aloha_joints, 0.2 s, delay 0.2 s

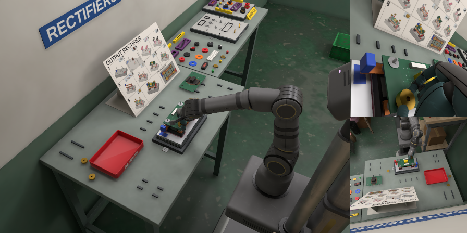R joints 3 3 14 115 -42 49 82, 472 1 102, 0 1 -100, 69 -72 -1, 11, tips 14 23 90, 14 56 92, 5 37 53. Torso joints 421. Base. Camera 65 777 1032, 35 -62 -71, -87 -49 0
[0.047, 0.044, 0.248, 2.002, -0.728, 0.859, 1.426, 0.14, 0.014, 0.023, 0.090, 0.014, 0.056, 0.092, 0.005, 0.037, 0.053, 0.421, 0.000, 0.000, 0.000]

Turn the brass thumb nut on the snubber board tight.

[-0.086, 0.441, 0.206, 1.490, -0.609, 1.618, 2.266, 0.00, 0.015, 0.030, 0.087, 0.016, 0.045, 0.087, 0.005, 0.038, 0.053, 0.421, 0.000, 0.000, 0.000]
